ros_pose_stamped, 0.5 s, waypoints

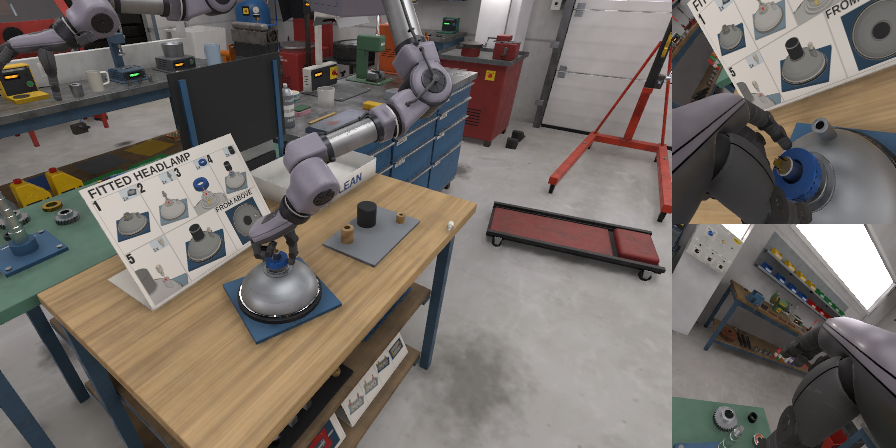R 806 67 441, 43 0 -90, 90 0 43, 96, tips 15 -12 123, 26 105 124, 5 106 125, -16 106 122, -40 102 103. L 389 469 121, -2 1 -100, -83 56 2, 36, tips 15 -11 124, 24 -82 126, 5 -43 74, -11 -40 66, -27 -37 59. Base. Camera 544 1156 649, -34 -77 -54, -91 40 -1
right_pose: {position: {x: 0.8059, y: 0.0667, z: 0.4411}, orientation: {x: 0.689, y: 0.690, z: 0.157, w: 0.155}}
right_gripper: {position: 0.0960}
right_thumb: {thumb_x: 0.0150, thumb_y: -0.0120, thumb_z: 0.1231}
right_index: {index_x: 0.0259, index_y: 0.1054, index_z: 0.1244}
right_middle: {middle_x: 0.0050, middle_y: 0.1063, middle_z: 0.1253}
right_ring: {ring_x: -0.0161, ring_y: 0.1062, ring_z: 0.1217}
right_little: {little_x: -0.0397, little_y: 0.1020, little_z: 0.1032}
left_pose: {position: {x: 0.3895, y: 0.4690, z: 0.1208}, orientation: {x: 0.467, y: -0.884, z: -0.007, w: 0.005}}
left_gripper: {position: 0.0365}
left_thumb: {thumb_x: 0.0150, thumb_y: -0.0109, thumb_z: 0.1243}
left_index: {index_x: 0.0236, index_y: -0.0816, index_z: 0.1257}
left_middle: {middle_x: 0.0050, middle_y: -0.0432, middle_z: 0.0738}
left_ring: {ring_x: -0.0113, ring_y: -0.0402, ring_z: 0.0657}
left_little: {little_x: -0.0270, little_y: -0.0373, little_z: 0.0595}
base: {forward: 0.0000, left: 0.0000, turn_left: 0.000}

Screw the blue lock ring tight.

right_pose: {position: {x: 0.8060, y: 0.0664, z: 0.4412}, orientation: {x: 0.690, y: 0.690, z: 0.158, w: 0.156}}
left_pose: {position: {x: 0.3863, y: 0.4698, z: 0.1210}, orientation: {x: 0.810, y: -0.586, z: -0.001, w: 0.002}}
left_gripper: {position: 0.0369}
left_thumb: {thumb_x: 0.0147, thumb_y: -0.0103, thumb_z: 0.1243}
left_index: {index_x: 0.0232, index_y: -0.0818, index_z: 0.1257}
left_middle: {middle_x: 0.0050, middle_y: -0.0435, middle_z: 0.0735}
left_ring: {ring_x: -0.0116, ring_y: -0.0404, ring_z: 0.0650}
left_little: {little_x: -0.0273, little_y: -0.0373, little_z: 0.0591}
